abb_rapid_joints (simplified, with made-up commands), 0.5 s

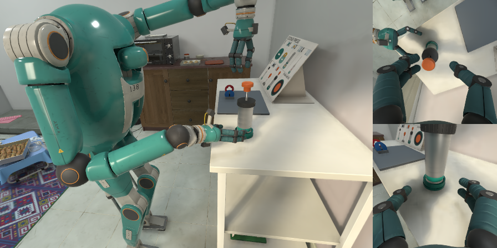R joints 13 16 -18 108 48 -35 50, 491 -44 827, 69 67 -29, 72 -69 12, 95, tips 0 -57 145, 12 55 147, -12 55 146. L joints 108 38 -75 75 101 -93 -61, 527 42 1041, 1 -1 -100, 52 85 -1, 59, tips 0 38 145, 12 -38 147, -12 -37 146. Torso joints 470. Base. Camera 459 -687 1205, -18 86 -47, 98 16 -7
T_ROB_R: MoveAbsJ [13.1,16.4,-17.6,107.9,48.1,-35.1,50.4], v10, fine, tool0;
T_ROB_R: g_MoveTo 94.6;
T_ROB_R: Set_thumb [0.0,-56.6,145.2];
T_ROB_R: Set_index [11.5,55.1,146.7];
T_ROB_R: Set_middle [-11.5,55.0,146.5];
T_ROB_L: MoveAbsJ [108.1,38.3,-75.2,75.4,100.6,-92.8,-60.7], v10, fine, tool0;
T_ROB_L: g_MoveTo 58.8;
T_ROB_L: Set_thumb [0.0,38.5,145.4];
T_ROB_L: Set_index [11.5,-37.7,146.6];
T_ROB_L: Set_middle [-11.5,-37.0,146.1];
Set_torso [469.6];
Set_base [0.0,0.0,0.0];

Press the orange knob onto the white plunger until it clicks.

T_ROB_R: MoveAbsJ [12.1,17.4,-17.3,109.4,48.9,-35.4,50.4], v20, fine, tool0;
T_ROB_R: g_MoveTo 94.0;
T_ROB_R: Set_thumb [0.0,-55.6,145.3];
T_ROB_R: Set_index [11.5,55.1,146.9];
T_ROB_R: Set_middle [-11.5,55.3,146.8];
T_ROB_L: MoveAbsJ [105.8,53.2,-74.2,93.8,103.1,-92.4,-57.5], v200, fine, tool0;
T_ROB_L: g_MoveTo 59.2;
T_ROB_L: Set_thumb [0.0,38.7,145.2];
T_ROB_L: Set_index [11.5,-37.2,147.0];
T_ROB_L: Set_middle [-11.5,-37.4,146.1];
